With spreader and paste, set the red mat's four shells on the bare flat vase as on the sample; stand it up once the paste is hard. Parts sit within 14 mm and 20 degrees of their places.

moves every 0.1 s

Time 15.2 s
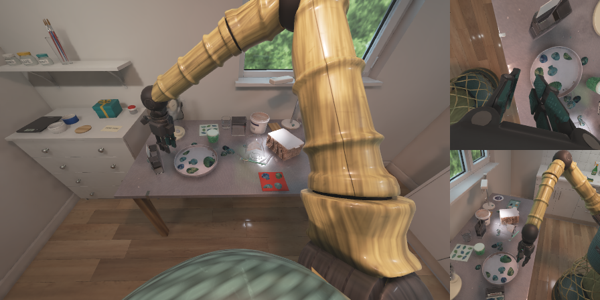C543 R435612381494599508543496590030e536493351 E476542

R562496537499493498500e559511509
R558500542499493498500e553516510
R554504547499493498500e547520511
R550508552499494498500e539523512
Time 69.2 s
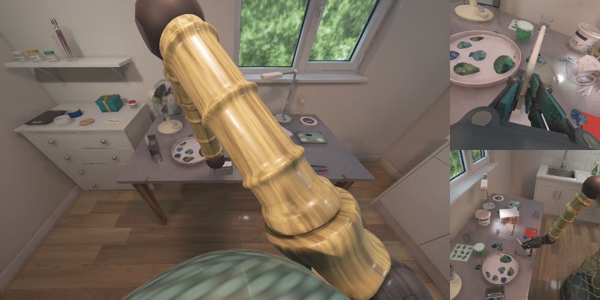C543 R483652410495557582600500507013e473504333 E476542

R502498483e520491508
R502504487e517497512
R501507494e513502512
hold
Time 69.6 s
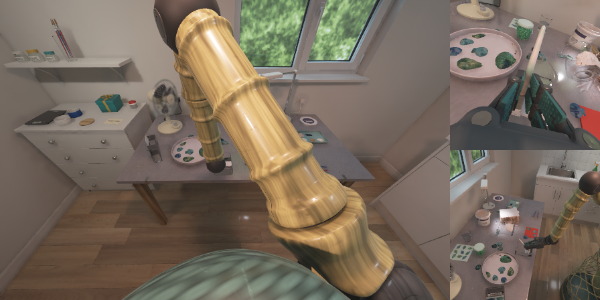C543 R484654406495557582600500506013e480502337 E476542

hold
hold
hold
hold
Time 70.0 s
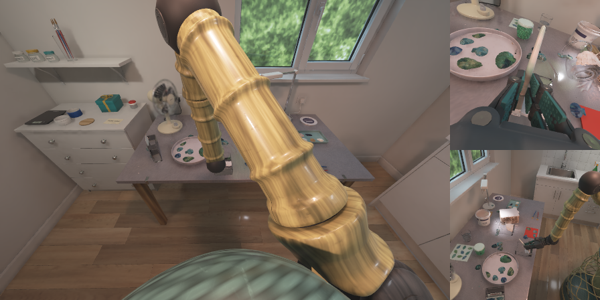C543 R484653406495557582600500507013e480502338 E476542

R500501500
hold
R500501500
R500501500
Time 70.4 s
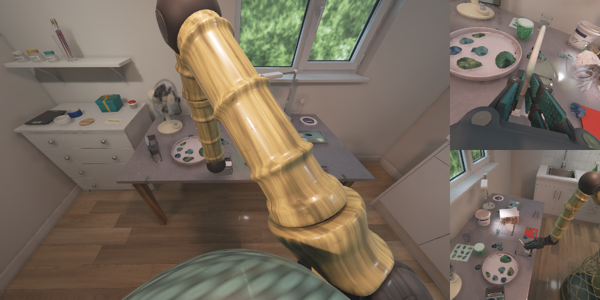C543 R484654406495557582600500507013e480503338 E476542

R503502500
R505502500
R508501500
R509501500
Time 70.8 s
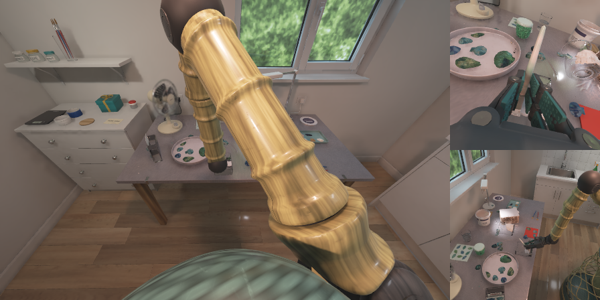C543 R485654406495558582600500507013e482502339 E476542

R508501501
R508501501
R508501501
R508501501
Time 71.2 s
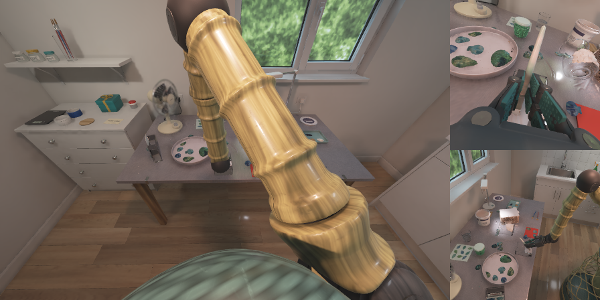C543 R489654406495558582600500507013e484502340 E476542

R508501501
R508501501
R508501501
R508501500
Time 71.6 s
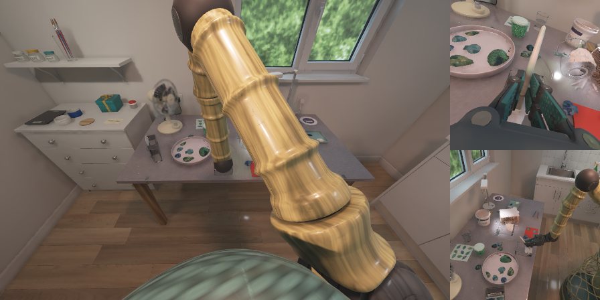C543 R492654406495558582600500507013e486502342 E476542

R508501500
R508501501
R508501501
R508501501
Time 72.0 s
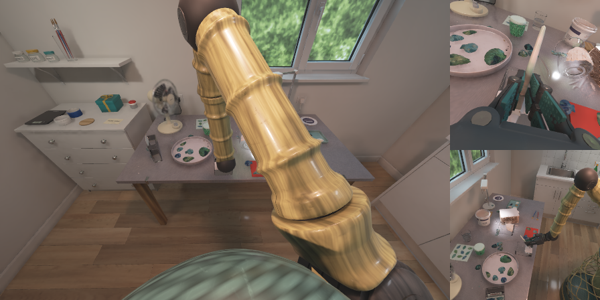C543 R495654406495558582600500507013e489502343 E476542

R508501501
R508501501
R508500501
R508501501
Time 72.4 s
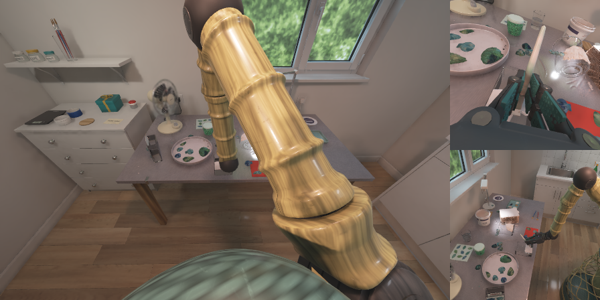C543 R498654406495558582600500507013e491502344 E476542

R507501501
R507500500
R508501500
R508501501
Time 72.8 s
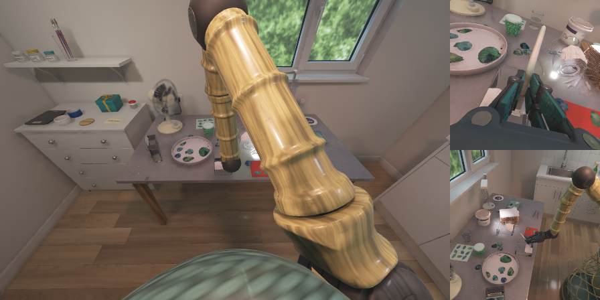C543 R501654406495558582600500507013e493502345 E476542

R508501501
R508501501
R508501501
R507501500
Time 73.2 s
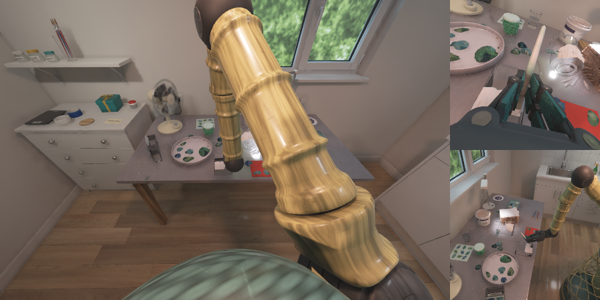C543 R504654407495558582600500507013e496502347 E476542

hold
R502501500
hold
hold
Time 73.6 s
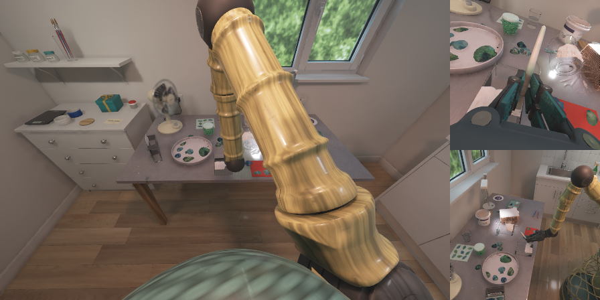C543 R504654407495558582600500507013e496502347 E476542

hold
R498500500
R496500500
R494501500
